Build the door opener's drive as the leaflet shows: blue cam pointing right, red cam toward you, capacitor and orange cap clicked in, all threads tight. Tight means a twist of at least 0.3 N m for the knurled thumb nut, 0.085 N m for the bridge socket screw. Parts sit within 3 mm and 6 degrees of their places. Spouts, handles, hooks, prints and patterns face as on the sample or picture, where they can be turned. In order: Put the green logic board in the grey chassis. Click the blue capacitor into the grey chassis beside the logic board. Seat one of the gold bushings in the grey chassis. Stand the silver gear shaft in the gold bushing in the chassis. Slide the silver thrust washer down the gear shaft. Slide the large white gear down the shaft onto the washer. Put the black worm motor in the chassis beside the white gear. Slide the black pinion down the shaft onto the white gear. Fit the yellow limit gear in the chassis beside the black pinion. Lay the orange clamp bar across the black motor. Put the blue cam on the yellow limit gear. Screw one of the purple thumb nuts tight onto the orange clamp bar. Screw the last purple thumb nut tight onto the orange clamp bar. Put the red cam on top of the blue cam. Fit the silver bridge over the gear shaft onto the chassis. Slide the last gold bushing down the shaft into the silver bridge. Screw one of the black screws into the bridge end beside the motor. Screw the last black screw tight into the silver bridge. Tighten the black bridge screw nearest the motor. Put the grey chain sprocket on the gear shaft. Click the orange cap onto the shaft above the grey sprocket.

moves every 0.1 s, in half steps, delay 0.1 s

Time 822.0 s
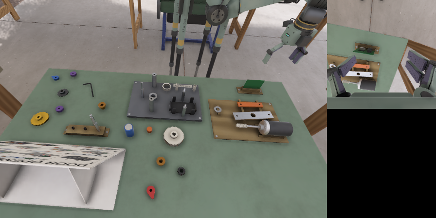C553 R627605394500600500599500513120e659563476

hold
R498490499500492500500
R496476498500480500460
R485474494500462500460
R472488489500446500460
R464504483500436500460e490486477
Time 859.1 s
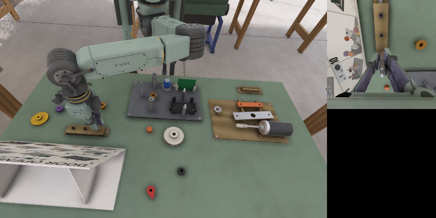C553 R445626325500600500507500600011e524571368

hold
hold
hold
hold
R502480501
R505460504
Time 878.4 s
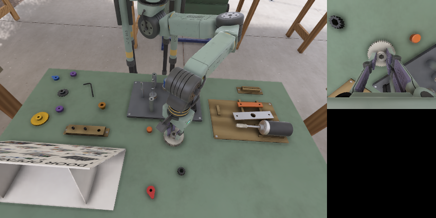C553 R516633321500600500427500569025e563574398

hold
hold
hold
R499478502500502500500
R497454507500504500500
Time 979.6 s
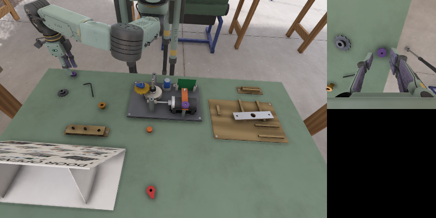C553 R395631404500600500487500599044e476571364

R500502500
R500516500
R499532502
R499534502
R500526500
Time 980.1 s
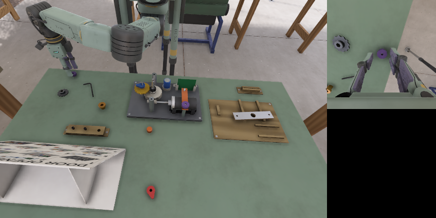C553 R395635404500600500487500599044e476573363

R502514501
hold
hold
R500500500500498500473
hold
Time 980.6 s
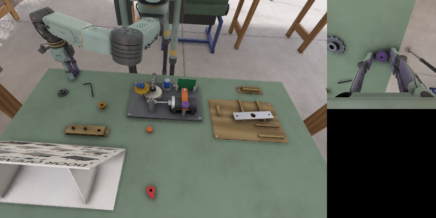C553 R395637404500600500487500599044e476574363

R500500500500500500500
hold
hold
hold
hold
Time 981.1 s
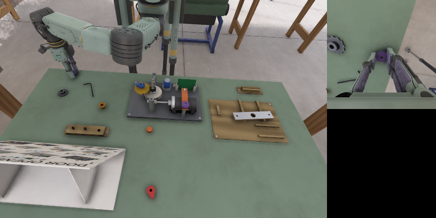C553 R395637404500600500487500599026e476574363

hold
hold
hold
R505480498500494500500
R515462495500484500500
R547450487500466500500
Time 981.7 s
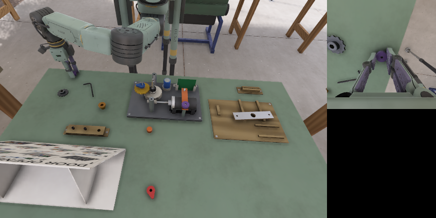C553 R396635404500600500484500599026e478571363

R578452478500452500500
R603456471500442500500
R614462469501436498500
R619466468501434498500e632492519
R619466467501434498500e630520521
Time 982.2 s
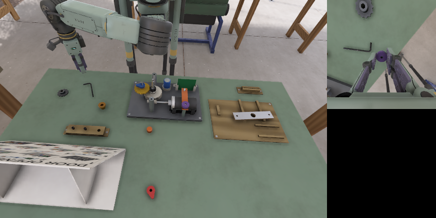C553 R415624398499600500446500584026e500564365

R617468468501436498500e627518532
R617468468501434498500e630500553
R621466469501434498500e632494569
R621466469501434498500e627498580
R619466467501434498500e619490596
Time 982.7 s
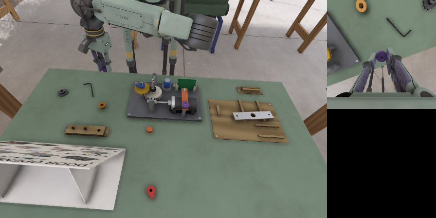C553 R449615389499600500406499535026e542566379

R619466467501434498500e609484609
R618466466501434498500
R619466467501434498500
R619466467501434498500
R621466467501434498500
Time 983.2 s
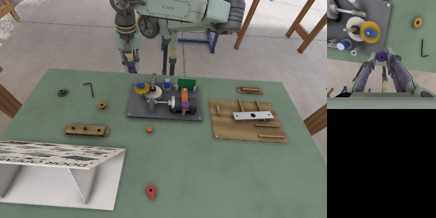C553 R479606380499600500403499477026e566565407

R619466467501434498500
R618466466501434498500e534500587
R620466465501434498500
R619474467501436498500
R612500470499436497500
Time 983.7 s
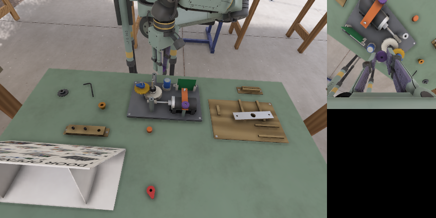C553 R509597371499600500432500427026e574564429

R595532474499440497500
R564564481499446497500
R535580488500452500500e512526522
R512570496498468499500
R503550499498482499500
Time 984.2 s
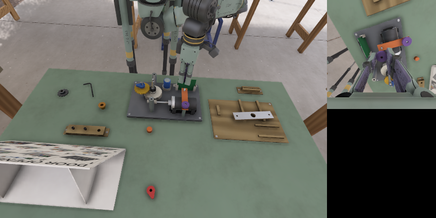C553 R527610366500600501474500403026e577569438

R498524499500492500500
hold
R500500500500500500500
hold
hold
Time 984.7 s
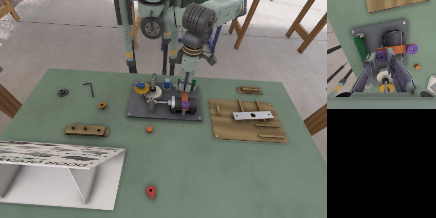C553 R527614366500600500479500402026e578569438

hold
R503502499
R503506499
R502508501
R500508500
R500508500
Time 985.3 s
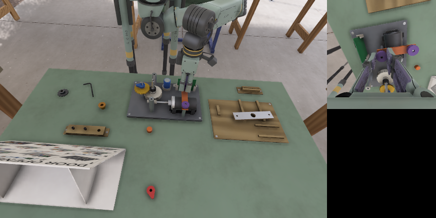C553 R527615366500600500479500402026e578570439

R500512500
R500514500
hold
R500500500500500500500
hold
hold
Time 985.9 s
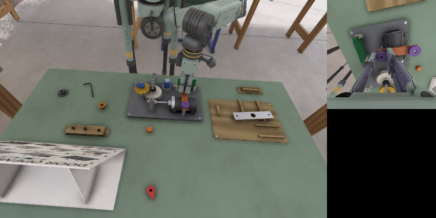C553 R527617366500600500479500402026e578571439

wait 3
R501500498500546500500
R501500498500592500500e502510494
R501500498500614500500e501502498
R501500498500616500500e499494502
R501500498500616500500e501504498
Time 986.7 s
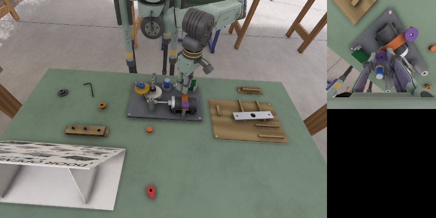C553 R527617366500600500420500440026e578572438

R501500498500618500500e500500500
R501500498500618500500e501504498
R501500498500614500500e500498500
R501500498500618500500e499494502
R501500498500616500500e500498500
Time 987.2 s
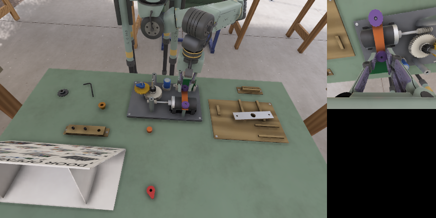C553 R527617365500600500408500539026e579572438

R501500498500616500500e500500500
R501500498500618500500e501504498
R501500498500618500500e500500500
R500500500500616500500e499502497
R500500500500616500500e497494501
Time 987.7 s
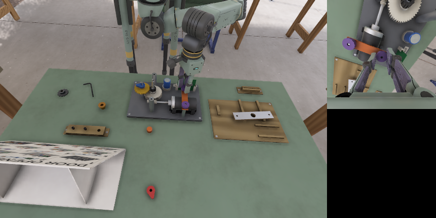C553 R527617365500600499487501599026e579573438

R500500500502614501500e501502498
R500500500502618501500e498494499
R500500500500616500500e502508496
R500500500500618500500e498496499
R500500500501618498500e499498497
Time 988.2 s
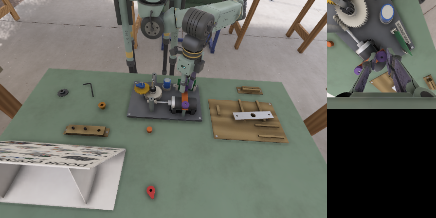C553 R527617365500600500578501562026e579573438

R500500500500616500500e497492501
R502500501500616500500
R502500501501618498500e506530485
R503500499501608498510
R503500499500570500509
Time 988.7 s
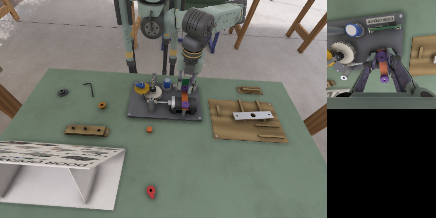C553 R527617365500600500594500466026e580578436

R501500498500528500500
hold
hold
hold
hold
R499500502500450500500
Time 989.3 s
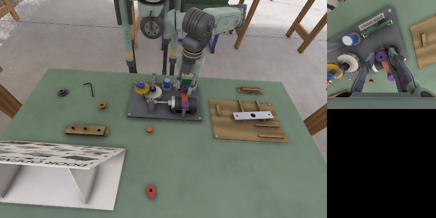C553 R527617365500600500589500455035e580580435

R499500502500402500500e492454520
R499500502500378500500
R500498500500374500500
R500500500500376500500
R502500501500374500500
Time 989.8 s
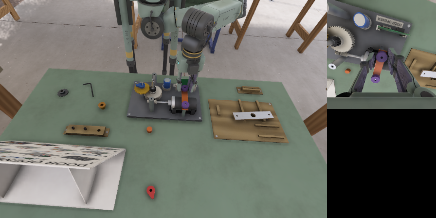C553 R527617365500600500591500540035e577567440

R502500501500376500500e491472511
R500498500500376500500e498494504
R500500500500374500500e500502500
R500500500500372500500e503506499
R500500500500374500500e501502498
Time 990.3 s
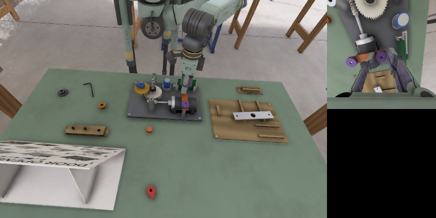C553 R527617366500600500516500599035e576563441

R500500500500376500500e500500500
R500500500500374500500e501506498
R500500500500374500500e500500500
R500500500500374500500e498498499
R500500500501374498500e500498500
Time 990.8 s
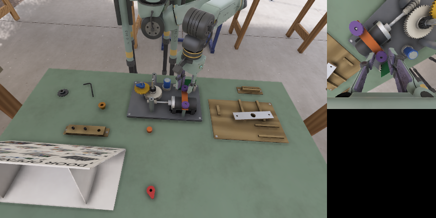C553 R527617365499600500412499548035e576563441

R500500500501376498500e500500500
R500500500500376500500e502502501
R500500500500376500500e501500503
R500500500500374500500e499496502
R500500500500374500500e500502500
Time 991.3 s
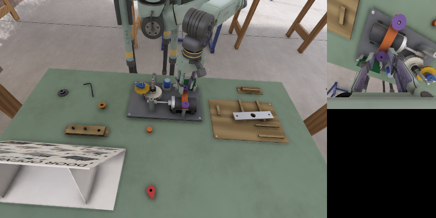C553 R527617365500600500418500442035e576563441

R500500500500376500500e500502500
R500500500500376500500e500502500
R500500500501376498500e501500498
R499500502501376498500e497492501
R500500500500382500485
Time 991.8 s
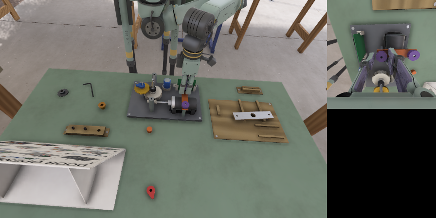C553 R527617366500600500515500401035e576563441

R500500500500426500500
R500500500500470500500
hold
hold
hold
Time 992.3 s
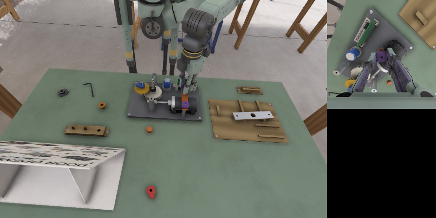C553 R527617366500600500557500418026e574559443

R500500500500502500492
hold
hold
hold
hold
R500500500500548500500
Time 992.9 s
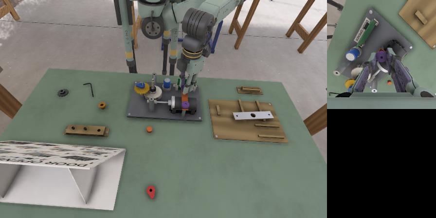C553 R527617366500600500557500418026e574559443

R499500497500598500500e520552482
R499500497500620500500
R499500497500622500500
R499500497500626500500e513542484
R499500497499622502500e506522491
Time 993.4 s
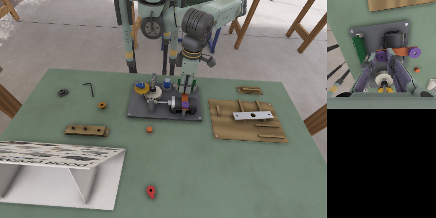C553 R527617366500600500463500407026e578572438

R499500497500624500500e501502498
R498500499500622500500e501504498
R498500499502624501500e499494502
R498500499502626501500e502506496
R498500499500624500500e499500497
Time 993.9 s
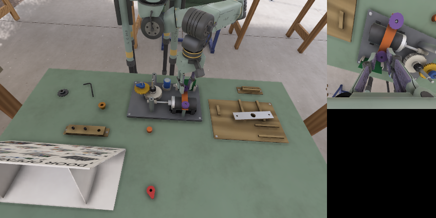C553 R527617365500600500400500491026e579573438

R498500499500624500500e501502498
R498500499502622501500e500496500
R498500499502622501500e498494499
R498500499500624500500e500500500
R498500499500624500500e499496502
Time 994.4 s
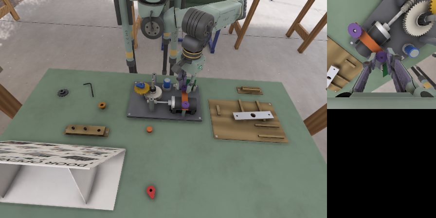C553 R527617365500600500446500584026e579572438

R500500500502626501500e502506496
R500500500502622501500e501500498
R500500500500622500500e500504496
R500500500500624500500e498496499
R500500500500624500500e498498499
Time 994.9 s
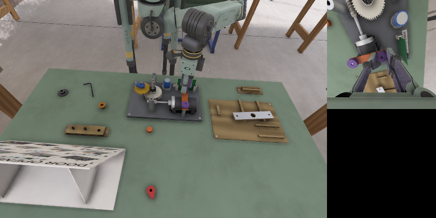C553 R527617365500600500551500586026e579573438

R500500500500626500500e498496499
R500500500500624500500e497492501
R500500500500624500500e500504496
R501500498500624500500
R501500498500618500510
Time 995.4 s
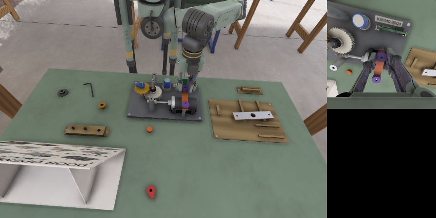C553 R527617366500600500600500493026e579575437

R501500498500576500509
hold
hold
hold
hold
R497500501500452500500e495472511
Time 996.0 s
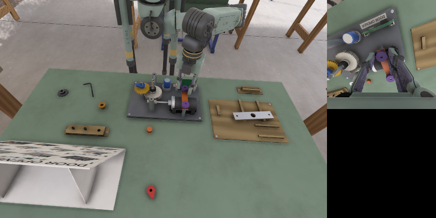C553 R527617365500600500592500460035e580580435

R497500501500402500500
R499500502501378498500
R500500500500374500500
R500500500500376500500e482440523
R502500501500378500500e487460516
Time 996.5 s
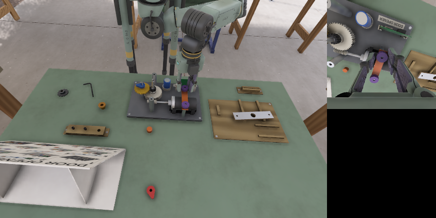C553 R527617365500600500589500545035e577566440

R502498501500374500500e492476510
R501500498500376500500e501500503
R501500498500378500500e499496502
R500500500498376499500e500500500
R500500500498378499500e503508499
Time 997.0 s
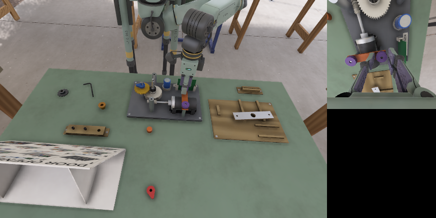C553 R527617365500600500500500600035e576563441

R500500500500378500500e500502500
R500500500500378500500e500502500
R500498500500374500500e499494502
R499500502500376500500e499498502
R500500500500374500500e503506499
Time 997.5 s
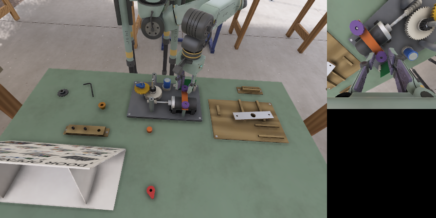C553 R527617365500600500411500545035e576563441

R500502500500376500500e500502500
R500500500500378500500e500500500
R501500503500376500500e499498502
R500500500500376500500e499496502
R500500500500376500500e500500500
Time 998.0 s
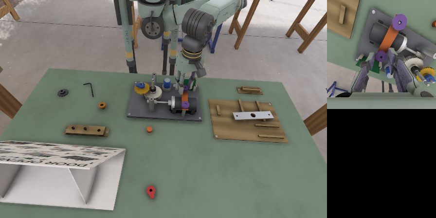C553 R527617366500600500413500451035e576564441

R500500500500374500500e501504498
R500500500500374500500e501504498
R500500500500374500500e499500497
R500500500500376500500e497494501
R500500500500384500485
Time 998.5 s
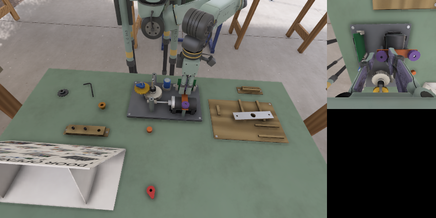C553 R527617366500600500516500401035e576563441

R500500500500424500500
hold
R500500500500496500500
hold
hold
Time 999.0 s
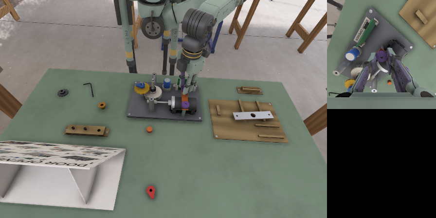C553 R527617366500600500557500418026e574559443

R500500500500500500492
hold
hold
hold
hold
R500500500500550500500
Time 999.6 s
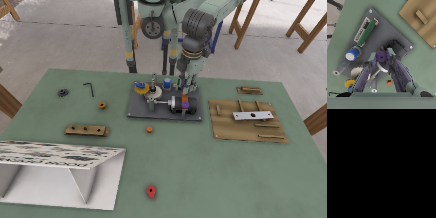C553 R527617366500600500557500418026e574559443

R500500500500598500500e520552482
R500500500500622500500
R501500498500624500500
R501500498500624500500e510540485
R501500498500624500500e506522491
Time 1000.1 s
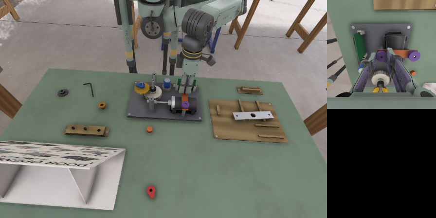C553 R527617366500600500473500404026e578572438

R501500498500626500500e499500497
R501500498500624500500e501502498
R499500497500622500500e499494502
R499500497500624500500e502506496
R499500497500624500500e499498497
